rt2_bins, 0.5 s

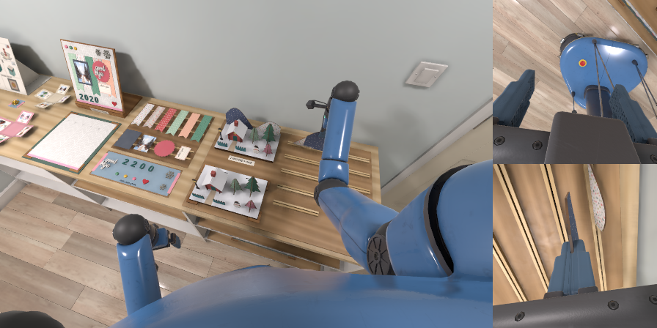R 572 -443 202, 11 -6 -99, 86 -50 13, 2. L 299 231 98, 0 0 -100, 0 -100 0, 94. Base. Camera 98 -16 841, 53 -12 -84, -22 -98 0

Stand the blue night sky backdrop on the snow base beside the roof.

0 135 222 125 131 121 128 255 128 128 128 128 128 128 0 128 128 128
